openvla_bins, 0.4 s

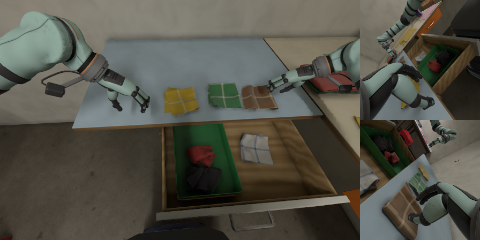R 357 -110 544, -15 36 92, -99 -9 -12, 33, tips 13 17 104, 18 63 105, 4 62 105. L -135 -32 408, -3 58 82, -100 -2 -2, 51, tips 13 -8 104, 17 -71 105, 4 -71 105. Base. Head -5 38. Camera 567, 2 -58 -82

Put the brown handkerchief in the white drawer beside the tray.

136 124 153 125 128 129 101 128 128 128 128 128 128 128 128 128 128 128 128 128 128 128 161 128 128 128 128 128 128 128 128 128 128 128 128 128 128
